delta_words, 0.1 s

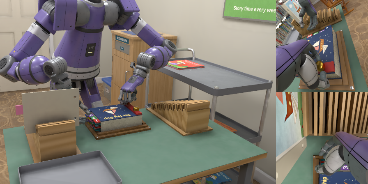R -189 446 1021, 86 50 -11, -49 87 6, 27, tips 15 26 124, 21 68 125, 4 68 125, -12 69 122. L -26 466 1230, 1 100 2, 64 -2 77, 18, tips 17 -24 106, 17 -70 108, 7 -44 72, -10 -41 64. Base. Camera 538, 1 31 95, 100 -4 0

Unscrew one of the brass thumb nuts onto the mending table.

R right 0 open 1t500500500i500501500m500500500r500500500 L up 2 near 1 cw 27 tipleft 1 open 1t500500500i500500500m500500502r500500502 B500500500
